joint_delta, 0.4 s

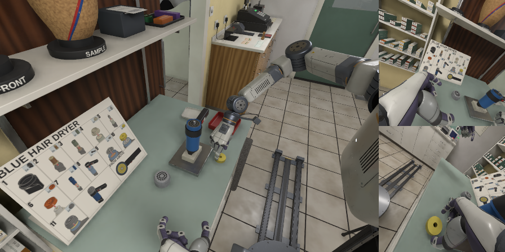R joints 83 48 -116 100 110 -29 -48, 482 -145 44, 0 0 -100, 17 99 0, 41, tips 15 8 124, 15 85 126, 6 44 74, -10 40 66, -21 39 59. L joints -46 70 28 131 65 -19 73, 449 277 233, 30 -81 -50, -94 -35 0, 52, tips 15 -1 124, 15 -92 125, 6 -43 75, -10 -40 66, -22 -39 59. Torso joints 800. Base. Camera 364 458 688, 32 -70 -64, -90 -44 3

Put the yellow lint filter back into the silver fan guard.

R465488507475499514481501t500499500i500500500m500500500r500501499l501500500 L499500501500500500500501t500500500m499500499r500499499l500500500 B500500500
